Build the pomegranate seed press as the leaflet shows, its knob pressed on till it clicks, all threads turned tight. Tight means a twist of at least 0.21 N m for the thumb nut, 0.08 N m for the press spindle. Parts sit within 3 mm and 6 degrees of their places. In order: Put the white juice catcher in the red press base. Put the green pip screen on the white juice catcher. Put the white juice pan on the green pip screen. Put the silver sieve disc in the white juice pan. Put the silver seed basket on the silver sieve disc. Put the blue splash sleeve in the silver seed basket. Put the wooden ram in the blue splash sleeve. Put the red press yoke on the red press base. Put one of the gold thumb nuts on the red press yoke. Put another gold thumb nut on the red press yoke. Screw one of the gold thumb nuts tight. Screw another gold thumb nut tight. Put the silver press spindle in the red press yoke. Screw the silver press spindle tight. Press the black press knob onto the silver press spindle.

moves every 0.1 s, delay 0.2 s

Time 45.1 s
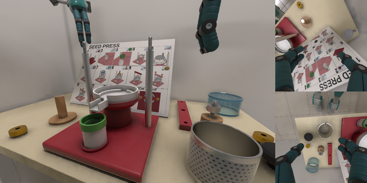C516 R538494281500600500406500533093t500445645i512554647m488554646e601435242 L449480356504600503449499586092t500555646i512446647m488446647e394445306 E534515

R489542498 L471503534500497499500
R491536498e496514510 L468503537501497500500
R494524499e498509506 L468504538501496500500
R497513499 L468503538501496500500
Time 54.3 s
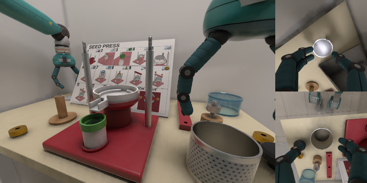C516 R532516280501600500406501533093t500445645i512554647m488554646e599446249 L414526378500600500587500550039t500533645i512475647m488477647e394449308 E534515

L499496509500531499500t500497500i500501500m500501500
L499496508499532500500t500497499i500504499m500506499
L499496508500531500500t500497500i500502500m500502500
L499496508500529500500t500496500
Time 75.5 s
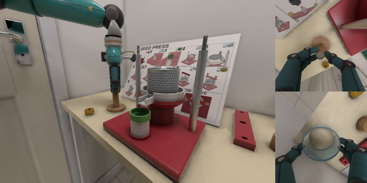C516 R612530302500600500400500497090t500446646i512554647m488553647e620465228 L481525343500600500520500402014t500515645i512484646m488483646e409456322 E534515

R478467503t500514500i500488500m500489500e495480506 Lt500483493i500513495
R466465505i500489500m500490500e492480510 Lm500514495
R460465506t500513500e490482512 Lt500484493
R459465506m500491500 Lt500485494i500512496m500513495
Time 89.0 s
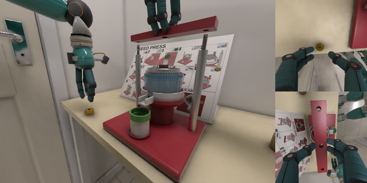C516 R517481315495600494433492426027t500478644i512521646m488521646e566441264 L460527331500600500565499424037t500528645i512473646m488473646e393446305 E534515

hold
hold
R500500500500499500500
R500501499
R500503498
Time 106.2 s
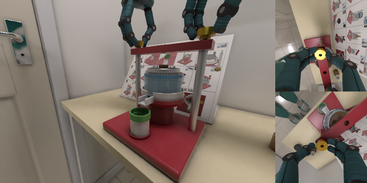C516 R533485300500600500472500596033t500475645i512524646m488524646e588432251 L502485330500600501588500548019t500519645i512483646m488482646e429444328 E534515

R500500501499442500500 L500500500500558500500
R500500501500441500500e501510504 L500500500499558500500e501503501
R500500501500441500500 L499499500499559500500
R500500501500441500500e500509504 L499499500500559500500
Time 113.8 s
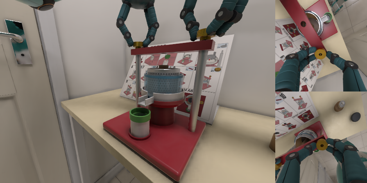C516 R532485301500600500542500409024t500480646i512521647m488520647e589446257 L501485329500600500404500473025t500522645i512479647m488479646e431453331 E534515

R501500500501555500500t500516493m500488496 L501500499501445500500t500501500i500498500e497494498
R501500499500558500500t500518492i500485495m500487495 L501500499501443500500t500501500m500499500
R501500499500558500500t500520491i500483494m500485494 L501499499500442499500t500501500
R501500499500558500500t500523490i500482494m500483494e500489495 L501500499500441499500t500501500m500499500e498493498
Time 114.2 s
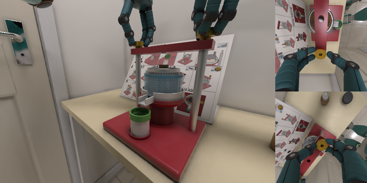C516 R532485302500600500479500402020t500482645i512520646m488518646e589442255 L501485329500600500439500420030t500524645i512477646m488477647e430451331 E534515

R500500499500559499500t500524488i500481493m500482493 L501500500501441500500
R500500498501559499500 L501500500501442500500
R500500498501559500500e500487494 L501500500500442500500
R500500498500559500500t500524489m500483494 L500500501500441500500
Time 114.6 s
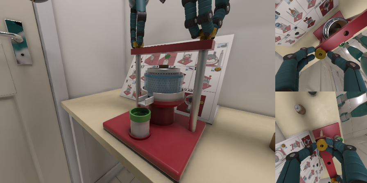C516 R533486301501600500406501465020t500481645i512519646m488517646e589437253 L502485329500600500534500406032t500525645i512476646m488476647e430448330 E534515

R499499498500558500500 L500500501501441500500e498492497
R499499499501558500500e497486494 L500500501501441500500
R499500499501559500500 L500499500501441500500
R498500499500559500500e495487495 L500500500501442500500
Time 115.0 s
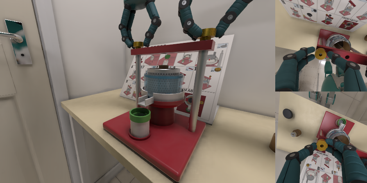C516 R533486301500600500409500541020t500482645i512519646m488518646e588433251 L502485329500600500590500457032t500525645i512476646m488476647e430446329 E534515

R498500499500559500500 L500500501500442500500
R498500500500559500500e493485494 L499500501500441500500
R498500500500558500500 L499500501501441500500
R498500500500558499500 L499500501501442500500e497493497
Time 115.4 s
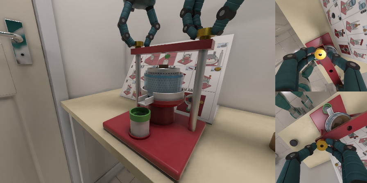C516 R533485301500600500475500597020t500482645i512519646m488518646e587427249 L502485329500600500590500543032t500525645i512476646m488476647e429444329 E534515

R498500501500559499500 L499500501501442500500
R498500501501559500500e490484494 L499500500501441500500
R499500501501558500500 L499500500500441500500
R499500501501558500500 L498500500500442500500
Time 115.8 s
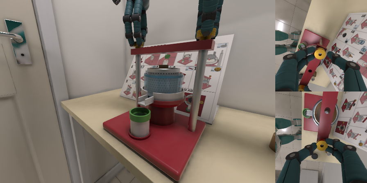C516 R532486301501600500568500573020t500482645i512519646m488518646e582419246 L502485330500600500512500599032t500525645i512476646m488476647e428442327 E534515

R500500502500559500500t500522490i500483494m500484494e487485493 L498500500501442500500m500501500
R500500502500556500500t500511496i500492497m500492497e492492497 L499500499501444500500t500496500i500504500m500505500
R500500501500551499500t500499500i500500501m500500501e502503502 L500500499500448500500
R500500501500536500500t500498500i500501500m500501500 L500500500500464500500t500496500i500504500m500505500
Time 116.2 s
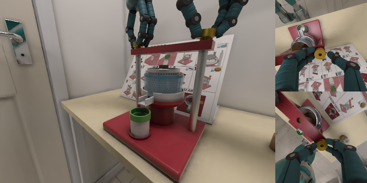C516 R532486301500600500600500504020t500482645i512519646m488518646e578414244 L501485330500600500439500579032t500525645i512476646m488476647e428441327 E534515

R500500501500516500500t500497500i500502500m500502500 L500500500500484500500t500496500i500504500m500505500
R500500500t500497499i500504499m500503499 Lt500496500i500499500m500501500
Rt500496500i500505500m500504500 Lt500495498i500504499m500505498
Ri500503500 Lt500486494i500512496m500513495
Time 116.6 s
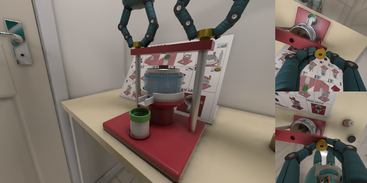C516 R532486301500600500588500453025t500479646i512521647m488520647e578415244 L501485329500600500407500536024t500521645i512480646m488480647e427440326 E534515

Ri500501500 Lt500478490i500519493m500521492
R500500500500488500500 L500500500500513500500t500477488i500520492m500521491
R499500499500468500500t500499500 L500500500500533500500t500476489m500521492
R500500499500453500500 L500500501500548500500e500501500
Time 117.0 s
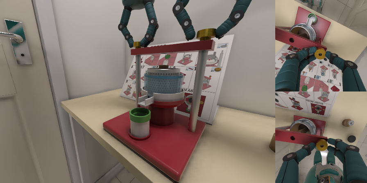C516 R532486301500600500588500453032t500475645i512525646m488524647e578415244 L501485329500600500407500536020t500519645i512481646m488481646e427440326 E534515

R500500499500445500500 L501500501499555500500
R500500499500442500500e509514506 L501500501499558500500
R500500500500442500500 L501500501500559500500
R501500499499442500500e508513505 L501500500500558500500
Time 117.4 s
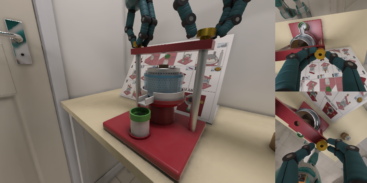C516 R532485301501600500599499515033t500475645i512525646m488524647e582420246 L502485330500600500448500585019t500518644i512481646m488482646e428440327 E534515

R501500499499441500500 L501500500499558500500
R501500500499441501500e507514505 L501500500499559500500
R501501500499442500500 L501500500500559499500
R501500500500442500500 L500500500500559499500e501503501
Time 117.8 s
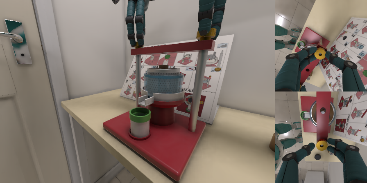C516 R532485301501600501550499586033t500475645i512525646m488524647e586426249 L502485330500600500533500594019t500518644i512481646m488481646e429443328 E534515

R500500500500441500500 L500500500500559500500
R501500501500441500500e503511504 L500500500500558500500
R501500501499441500500 L500500500499558500500
R501500501499442500500 L500500500499559500500e502502501
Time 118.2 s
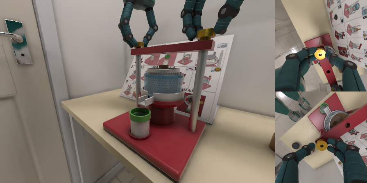C515 R533485301500600501465499593033t500475645i512525646m488524647e588433251 L502485329500600500594500533019t500518644i512481646m488481646e429445329 E534515

R500500501499442500500e501511505 L500500500500559500500
R500501501500441500500 L500500500500559500500
R499500502500441500500e500509504 L499500500499559500500
R500501502499441500500 L499500500499558500500
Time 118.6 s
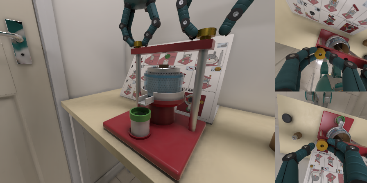C516 R533485301500600500405500531033t500475645i512525646m488524647e589438253 L502485329500600500585500448019t500518644i512482646m488481646e430446329 E534515

R500500501500442500500 L499500500500558500500
R499500501500442500500e499509504 L500500501500559500500
R499500501500441500500e499504502 L500500501499559500500
R499500501500441500500e499498500 L499500501499559500500
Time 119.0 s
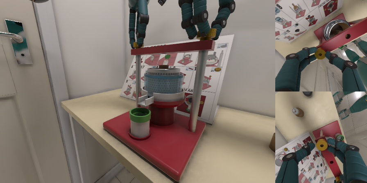C516 R533486301500600500416500446033t500475645i512525646m488524647e590443255 L502486329500600500513500401019t500518644i512482646m488482646e430449330 E534515

R499500500500441500500t500501500m500499500e499498500 L500500501499559500500t500478489i500518493m500519492
R499500500500444500500t500505500i500495500m500495500 L500500501499556500500t500489496i500509497m500509497
R499501500499449500500 L500500501499552500500t500501500i500500501m500499500e502503501
R500500500499464500500t500505500m500495500 L500500501500537500500t500501500i500498500m500498500
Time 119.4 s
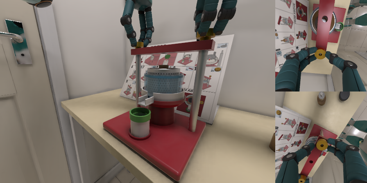C516 R532485302500600501490501401033t500475645i512525646m488524647e589443255 L501486329500600500431500428019t500518645i512482646m488482646e430451331 E534515

R500500500500484500500t500505500i500501500m500499500 L500500500500516500500t500502500i500497500m500497500
R500500500501509500500t500501500i500499500m500499500 L500500500500491500500t500502500i500497500m500496500
R500500500500533500500t500510496i500491497m500491497e501493497 L500500500500468500500m500497500
R501500500500548500500t500519491i500483494m500482493 L500500499500453500500i500499500
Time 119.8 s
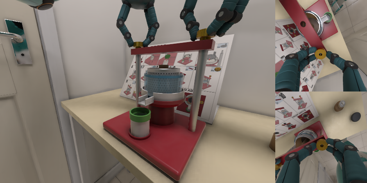C516 R532485302500600500540500408024t500480646i512522647m488520647e589446256 L501485329500600500404500472025t500522645i512479646m488479646e431452331 E534515

R501500500500555500500t500525487i500479492m500479491 L501500499500446500500
R502500500500558500500t500524488e500489496 L501500499501443500500t500501500i500499500m500499500e499493498
R502500500500559499500t500524488 L501500499501442500500t500502500i500498500
R501499499501558499500m500481493 L501500499500441500500m500499500
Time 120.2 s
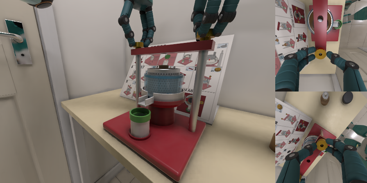C516 R532486302500600500468500405020t500482645i512519646m488517646e589442255 L502486329500600500447500415029t500523645i512478646m488477647e430450331 E534515

R501499499501558500500e500488495 L501500500500441500500
R501499498500559500500 L501500501501442500500t500501500
R500499498500559500500e499487495 L501499500501442500500e498493497
R500500498500559500500 L501500500501441500500
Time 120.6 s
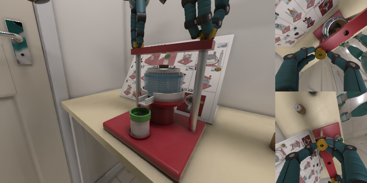C516 R533486302500600500411500455019t500482644i512519646m488518646e589438253 L502486329500600500522500402032t500525645i512476646m488476647e430449330 E534515

R499499498501558500500e498488495 L500500501501441500500
R499499498500558500500 L500500501501441500500
R498500498500559500500e495485495 L500499501501441500500
R498500499500559500500 L500500500500442500500
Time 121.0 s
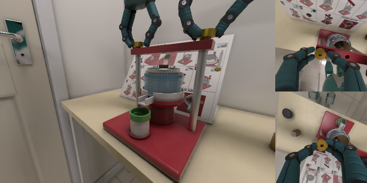C516 R533486301500600500409500541019t500482645i512519646m488518646e589433251 L502486329500600500590500455032t500525645i512476646m488476647e430446329 E534515

R498500499500558500500 L499500500500442500500
R498500500500558500500e492485495 L499500501501441500500e498494497
R497499500500559499500 L499500501501441500500
R497499500500559499500 L499500500501442500500
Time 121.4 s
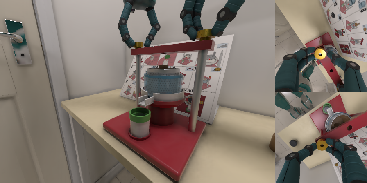C516 R533486301500600500475500597019t500482644i512519646m488518646e587428249 L502486329500600500591500542032t500525645i512476646m488476647e429445329 E534515

R498500501501559500500e491485494 L499500501501442500500e498494498
R498500501501559500500 L499500501500441500500
R498499502501558500500e489485494 L498500500500441500500m500501500
R499500502500558500500 L499501500500445500500t500496500i500505500m500505500
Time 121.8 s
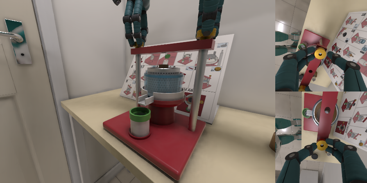C516 R532486300501600500568499573019t500482644i512519646m488517646e582419246 L502485330500600500514500599032t500525645i512476646m488476647e428442328 E534515

R499500502500559500500t500523490i500481493m500482493e487485494 L499500500501450500500
R500499502501556500500t500511496i500491497m500491497e494492497 L499500500500465500500t500496500m500505500
R500499502501551500500t500499500i500500501m500500501e503503501 L500500500500485500500t500496500i500499500m500505500
R501500502500536500500t500499500i500501500m500502500 Lt500496501i500499500m500500499
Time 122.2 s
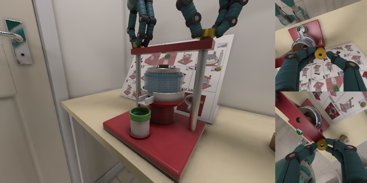C516 R532486301501600500600499494020t500482645i512519646m488518646e578414244 L502485330500600500439500580026t500522645i512479647m488479647e427441327 E534515

R500500502500516500500t500498500i500503500m500502500 Lt500500501i500501500m500502499
R500500501t500497499i500504499m500503499 L500500500500500500500t500490496i500510497m500509497
L500500500t500481491i500517494m500518494
Lt500476488i500520493m500521492
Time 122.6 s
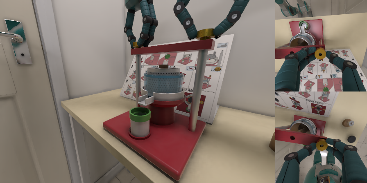C516 R532486301500600500588500453025t500479645i512521647m488521647e578415244 L502485330500600500434500575024t500520646i512479647m488480647e428441327 E534515

R500500500500489500500i500499500 Lt500483492i500514495m500515494
R500500499500472500500i500499500 Lt500484493i500513496m500514495
R500501499500457500500 L500500500500512500500
R500501499499447500500t500499501i500500501m500502501e510514506 L501500501500531500500
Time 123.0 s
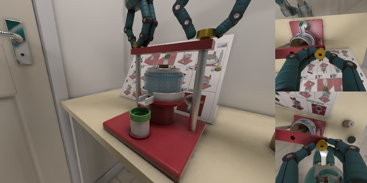C516 R532486301500600500593500464029t500477644i512524646m488522646e580416245 L502485330500600500434500575020t500518645i512481646m488482646e428441327 E534515

R500500499499443500500i500501501m500502500 L501499501499546500500
R500500500500442501500t500499501e509514505 L501499500499554500500e501502501
R501500500500441501500t500499501m500501500 L501500500500558500500
R501499499500441500500 L501500500500559500500t500483492i500514495m500515495
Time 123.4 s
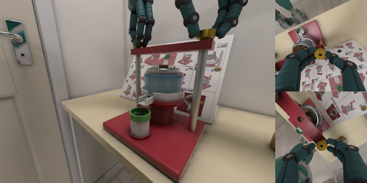C516 R532486301500600500595500532031t500476645i512524646m488524647e583421247 L502486330500600500470500595020t500518645i512481646m488482646e428442327 E534515

R501500499500442500500e505512506 L501500500499559500500t500480491i500516494m500517494
R500501500499442500500 L501500500499559499500t500478489i500518493m500519493
R500501500499441500500 L501499500500558499500t500477488i500519492m500520492
R501501500500441500500e504513505 L501499499500558500500e502502501
